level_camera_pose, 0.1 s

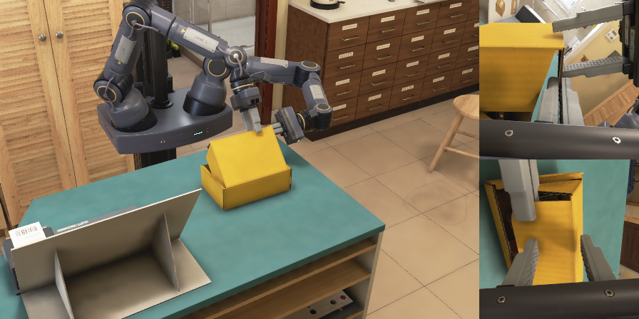R 57 830 1456, 27 82 -51, 40 -58 -71, 46. L 89 860 1490, -88 1 -48, -37 -63 68, 2. Base. Camera 1884, 1 54 84, 100 -2 0
R514708614527582449540442429046 L522715622412501452463437568002 B500500500

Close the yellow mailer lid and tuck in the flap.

R514707614528582449540442429046 L522714624412500452464434566016
